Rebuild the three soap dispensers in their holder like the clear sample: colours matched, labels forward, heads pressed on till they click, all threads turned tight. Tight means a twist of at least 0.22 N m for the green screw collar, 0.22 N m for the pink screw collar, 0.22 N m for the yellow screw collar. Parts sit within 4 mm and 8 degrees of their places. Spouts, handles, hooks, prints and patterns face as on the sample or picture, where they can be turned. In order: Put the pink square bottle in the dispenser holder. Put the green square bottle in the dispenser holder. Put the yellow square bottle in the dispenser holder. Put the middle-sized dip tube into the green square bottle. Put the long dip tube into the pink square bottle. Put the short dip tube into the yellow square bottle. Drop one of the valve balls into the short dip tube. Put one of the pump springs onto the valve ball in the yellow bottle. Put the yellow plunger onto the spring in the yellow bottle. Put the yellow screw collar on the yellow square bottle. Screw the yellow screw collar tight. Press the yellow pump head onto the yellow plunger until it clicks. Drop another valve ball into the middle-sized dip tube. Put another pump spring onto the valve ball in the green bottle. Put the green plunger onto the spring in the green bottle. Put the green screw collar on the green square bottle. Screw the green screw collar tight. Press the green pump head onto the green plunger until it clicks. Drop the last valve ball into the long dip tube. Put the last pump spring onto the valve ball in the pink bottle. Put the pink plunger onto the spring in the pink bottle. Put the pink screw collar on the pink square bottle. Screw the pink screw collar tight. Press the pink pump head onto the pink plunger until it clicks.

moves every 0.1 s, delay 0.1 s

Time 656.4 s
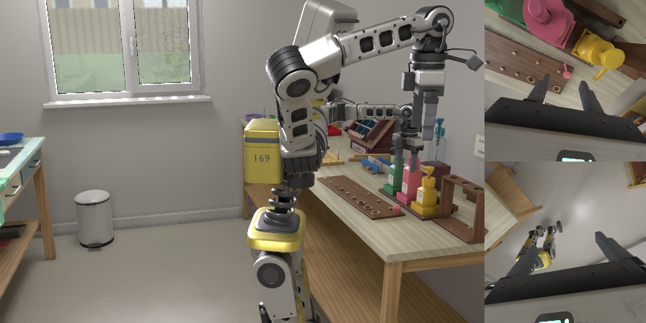C516 R590551480500600501481501402110e522519476 L648628652500600500545500411056e593579698

L484533479499493500500
L490535487499495501500
L495540495
L499538499
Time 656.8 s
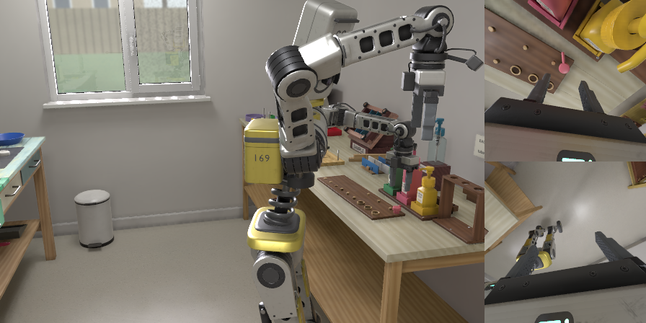C516 R590551480500600501481501402110e522519476 L642644644500600500553500415056e593583697

L500530500
L500519500500500499500
hold
hold
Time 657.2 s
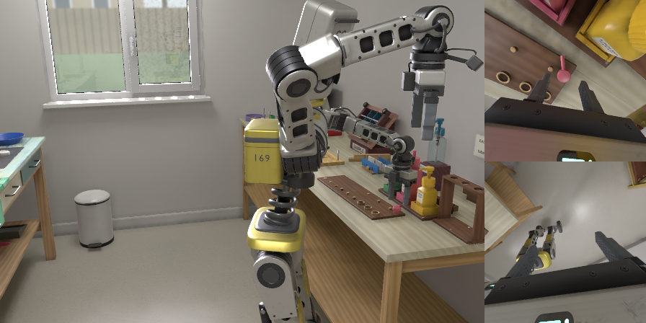C516 R590551480500600501481501402110e522519476 L642655644500600500553500415056e594587696

L501500500
hold
L500500500
hold
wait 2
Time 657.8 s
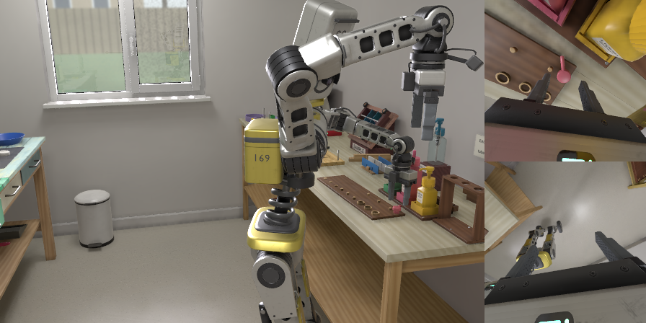C516 R590551480500600501481501402110e522519476 L642655644500600500553500415056e594587696

L499509501500500500490
L498518501
L498519501
L499514500
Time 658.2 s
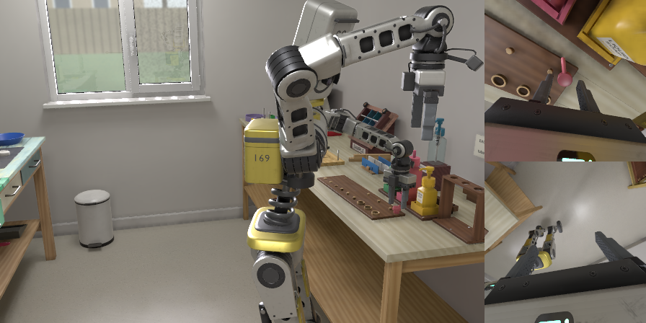C516 R590551480500600501481501402110e522519476 L642660644500600500553500415046e594588696

L500507500
L500502500
hold
hold
L500500500500500500477
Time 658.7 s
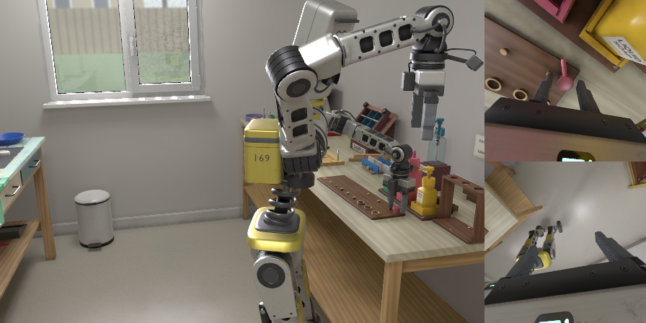C516 R590551480500600501481501402110e522519476 L642663644500600500553500415046e594589696

hold
hold
hold
L500500500500500500493
L500500500500500500504
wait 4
L500492500
L500483500
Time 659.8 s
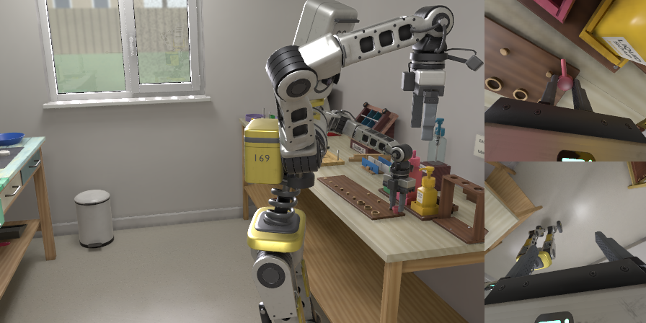C516 R590551480500600501481501402110e522519476 L642663644500600500553500415028e594589696

L500476500
L500474500
L500474500
L500474500
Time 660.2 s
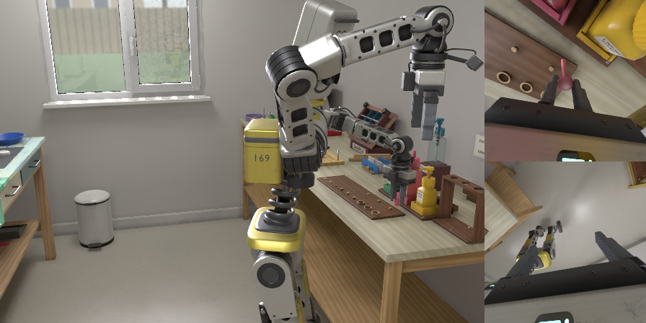C516 R590551480500600501481501402110e522519476 L642653644500600500553500415028e593586697

L500474500
L500474500
L500474500500496501500
L501474502500490501500
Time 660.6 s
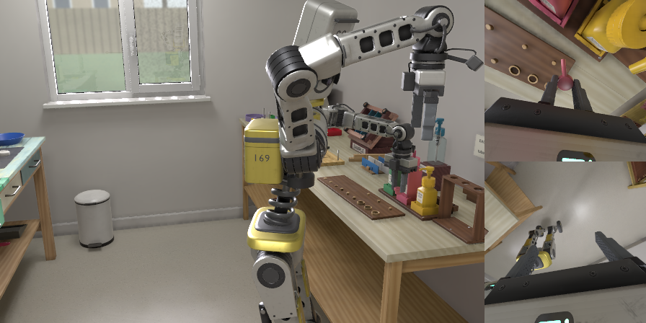C516 R590551480500600501481501402110e522519476 L642642644500600500553500415028e593583698

L505476505500479500500
L508478509500469500500
L510479511500464500500e500492501
L510479513500463500500
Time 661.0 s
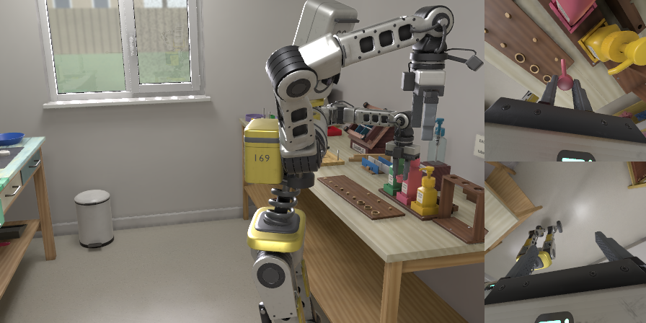C516 R590551480500600501481501402110e522519476 L643631646500600500575500434028e593581698

L511480513500463500500
L511481514500463500500
L511481514500463500500
L512481514501463500500
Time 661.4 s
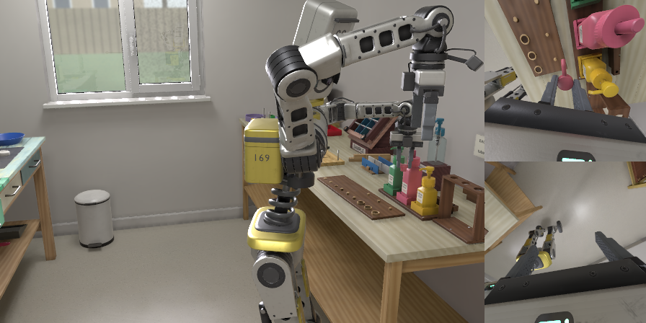C516 R590551480500600501481501402110e522519476 L648623652500600499599500484028e593578698

L513482514501463500500
L513483514500463500500
L512483515500464500500
L512483516500464500500
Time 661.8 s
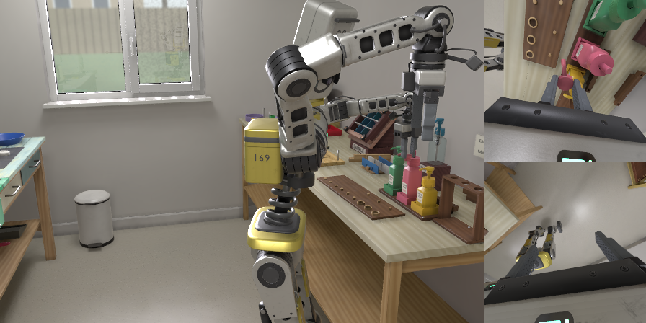C516 R590551480500600501481501402110e522519476 L653615658500600500592500539028e595577697

L513483516500463499500
L514485516501463500500
L515487517501463500500
L515490517500464500500e507494496
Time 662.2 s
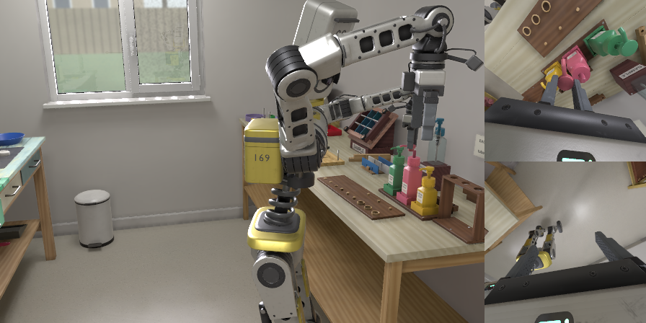C516 R590551481500600501481501402110e522519476 L659607665500600500558500581028e597576695

L511499515500469500500
L508507510500476499500
L504508505501487499500
hold
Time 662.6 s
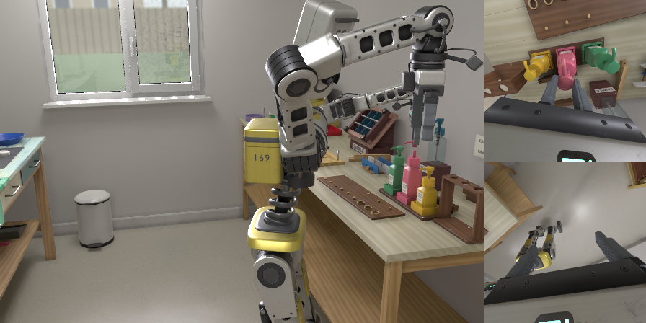C516 R590551480500600501481501402110e522519476 L664606671500600500516500599028e599575694

L500500500500500500500
hold
hold
hold
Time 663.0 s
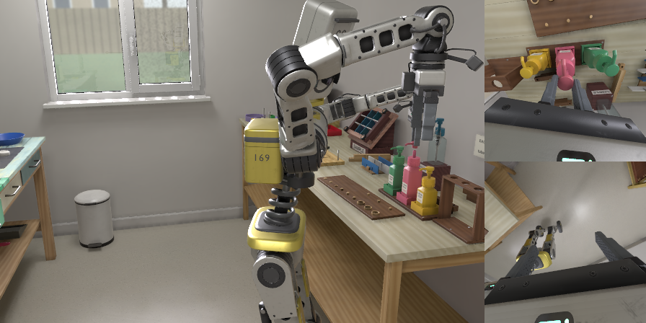C516 R590551480500600501481501402110e522519476 L664607672500600500512500599028e599575694

hold
L500505500
L501510501500501501500
L501512501
L500512500500501500500
L499512500
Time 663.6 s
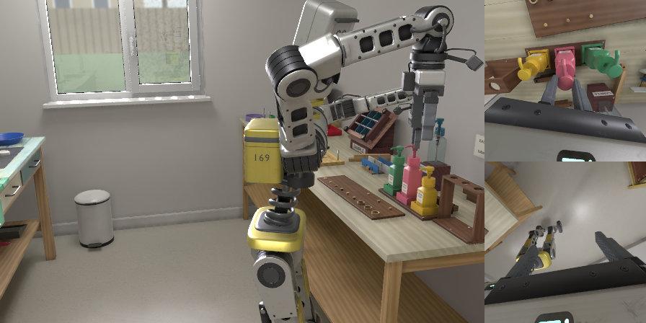C516 R590551481500600501481501402110e522519476 L665610672500600500513500599028e599576694

L500517500
L500521500
L500522501
L500516501
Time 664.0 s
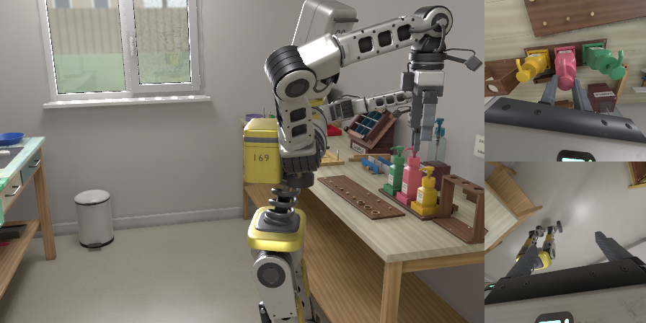C516 R590551480500600501481501402110e522519476 L665613672501600500513500599028e598577695

hold
L500516502
hold
L499515501
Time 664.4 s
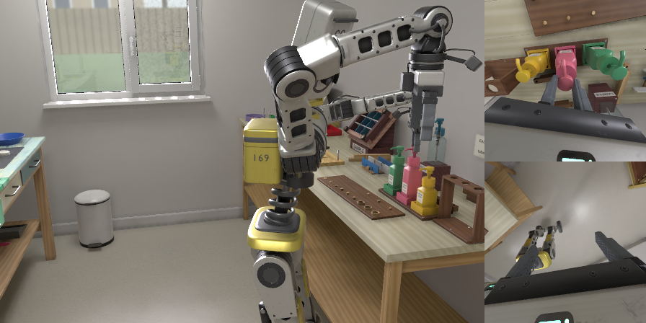C516 R589551480500600501481501402110e522519476 L665613672502600500513500599028e598577695

L500508501
L500502501
L500501501
hold
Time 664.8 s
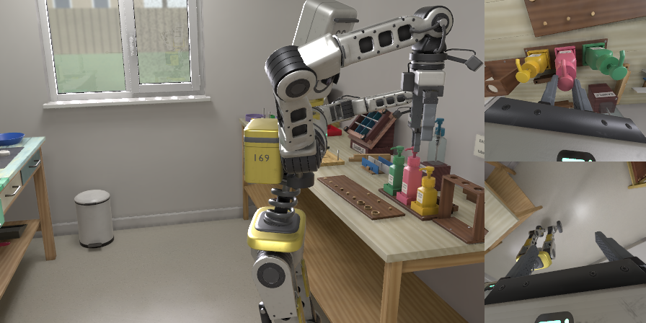C516 R590551480500600501481501402110e522519476 L665613672500600500513500599028e598577694

hold
L499501501500500500540
L500501501500500500540
L500501501500500501540
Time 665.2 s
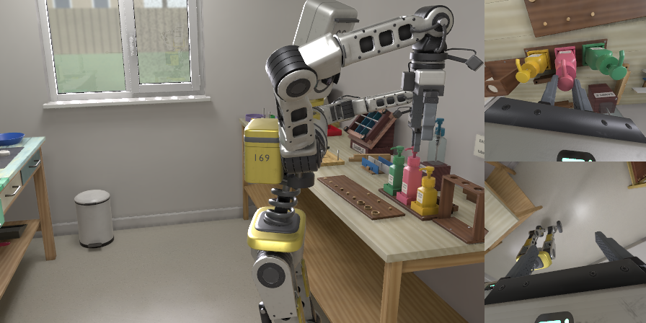C516 R590551480500600501481501402110e522519476 L664613672500600500514500599034e598577695

L500500500500500501511
hold
hold
L500495500
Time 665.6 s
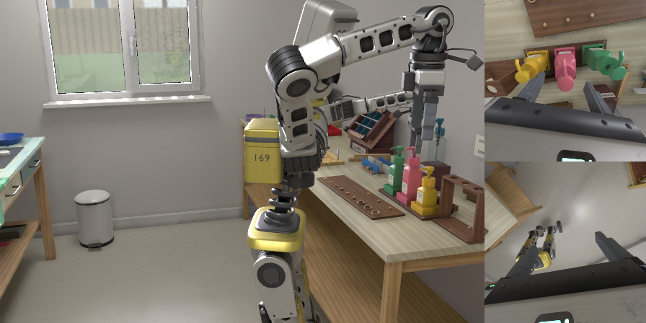C516 R590551480500600501481501402110e522519476 L664613672499600500513500599076e599577694

L500487500500502500500
L494480498500510500500
L484478496500523499500
L475479495500532499500
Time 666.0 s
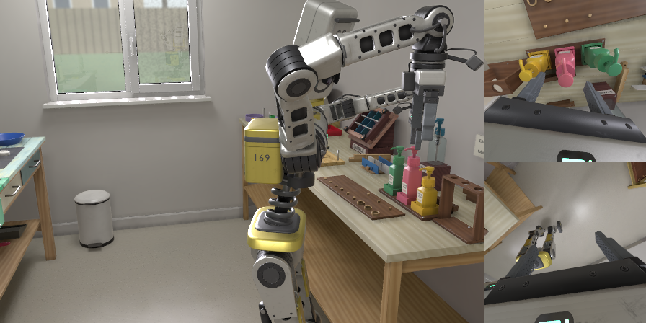C516 R590551480500600501481501402110e522519476 L664608672499600500520500598076e599575694

L470482495500535500500
L468485494500536501500
L468487493500537501500
L467488493500537500500
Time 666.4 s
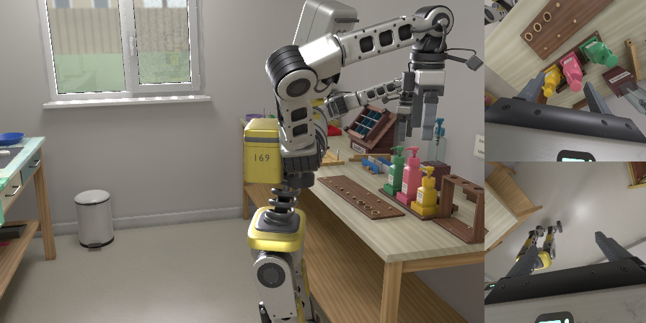C516 R590551480500600501481501402110e522519476 L651600670500600500565500576076e592574699

L467488493500537500500
Re500500501 L469489494500534501500e481492508
L473491495500529501500e481491506
L482495496499520501500e487495504
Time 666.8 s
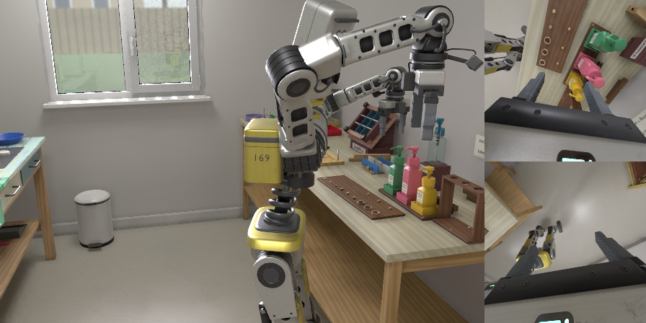C516 R590551481500600501481501402110e522519476 L637595667500600501595499531076e584571703

L492498498499509501500
hold
hold
hold
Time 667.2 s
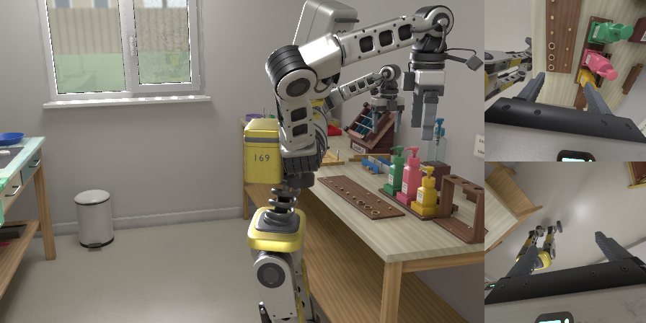C516 R590551480500600501481501402110e522519476 L633593666500600500599500513076e580570704

hold
hold
hold
hold
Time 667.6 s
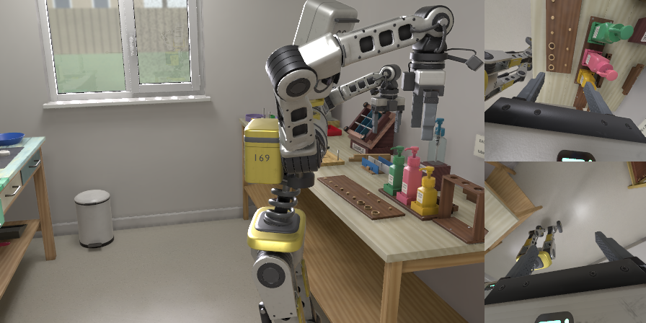C516 R590551480500600501481501402110e522519476 L633593666500600500599500514076e580570704

hold
hold
hold
hold
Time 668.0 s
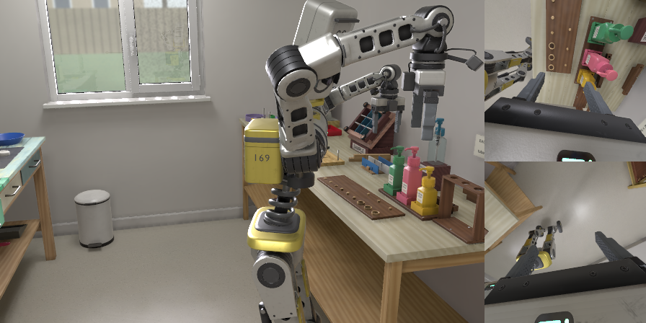C516 R590551480500600501481501402110e522519476 L633593666500600500599500514076e580570704

done
